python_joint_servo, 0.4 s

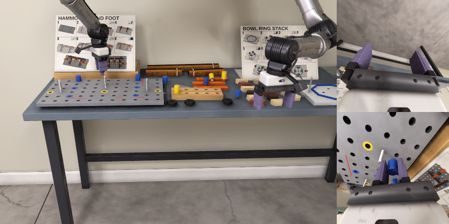R joints -38 78 -89 103 -61 -44 31, -209 -482 125, 0 0 -100, -94 -35 -1, 24. L joints 35 17 -61 94 38 -97 59, 446 50 180, 0 0 -100, 0 -100 0, 94. Torso joints 612. Base. Camera 1278 -462 593, -88 18 -44, 20 98 0
right.servo_j([-0.664, 1.362, -1.549, 1.806, -1.061, -0.763, 0.543])
right.gripper.move(0.024)
left.servo_j([0.608, 0.301, -1.062, 1.636, 0.671, -1.688, 1.030])
left.gripper.move(0.094)
torso.move(0.612)
base.move(0.000, 0.000, 0.000)

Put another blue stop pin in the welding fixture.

right.servo_j([-0.648, 1.404, -1.534, 1.556, -1.358, -0.631, 0.756])
right.gripper.move(0.001)
